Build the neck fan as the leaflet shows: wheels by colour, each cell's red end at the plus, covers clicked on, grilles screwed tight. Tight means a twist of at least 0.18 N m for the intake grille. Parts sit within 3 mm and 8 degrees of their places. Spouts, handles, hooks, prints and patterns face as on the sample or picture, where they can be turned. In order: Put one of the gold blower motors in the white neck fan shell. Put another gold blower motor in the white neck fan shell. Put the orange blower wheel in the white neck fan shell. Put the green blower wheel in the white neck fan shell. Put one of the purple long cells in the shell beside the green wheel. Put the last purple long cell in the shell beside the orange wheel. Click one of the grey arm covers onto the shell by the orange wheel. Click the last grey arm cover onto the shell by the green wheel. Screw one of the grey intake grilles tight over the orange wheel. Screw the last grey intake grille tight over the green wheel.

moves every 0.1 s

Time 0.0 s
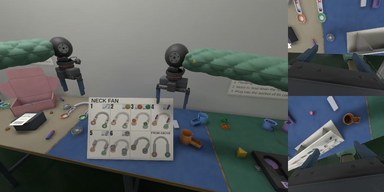C527 R531575371500600500592500461110e641533310 L409570395500600500592500461110e323526303

R501499498 L500499498500500500460
L496500500500498500460
R500498499 L490503504500496500460
R500498499 L481507509500494500460
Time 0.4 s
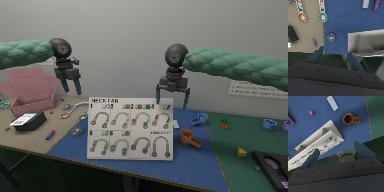C527 R531575371500600500592500461110e640533310 L406571397500600499593500465065e323526302

L473512514500493500464
L465516519501492500500
L459519521501492501500
L456520523501492501500
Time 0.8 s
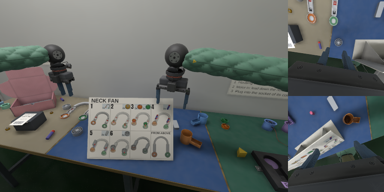C527 R531575371500600500592500461110e641533310 L390579406500600500597500476040e322524299

L457520524500492500500
L457520524500492500500
L456520524500492501500
L456520524501492501500
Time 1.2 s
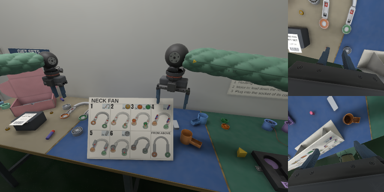C527 R531575371500600500592500461110e641533310 L372588417500600499599500488040e322526300

L457520524501492501500
L456520524501491501500
L457520523500491500500
L457521524500492500500
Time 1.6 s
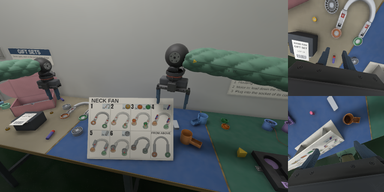C527 R531575371500600500592500461110e641533310 L353598428501600499600499501040e322533304

L457520524501492501500
L456522524501492501500
L457523523501492501500
L460527521500492501500
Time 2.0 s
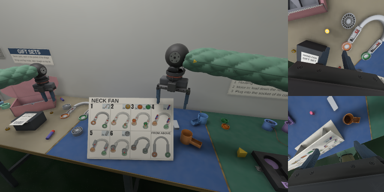C527 R531575371500600500592500461110e641533310 L334608439500600500599500512040e323546311

L462531519500492501500
L470535515500492500500
L479535510501491500500
L489530504501492501500
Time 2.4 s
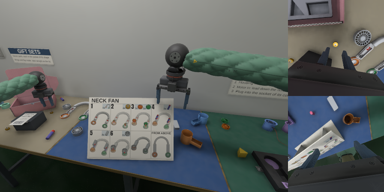C527 R531575370500600500592500461110e641533309 L323623446501600500597499525040e326567318

L496519500501494501500
L499510498500496501500
L500503497
hold
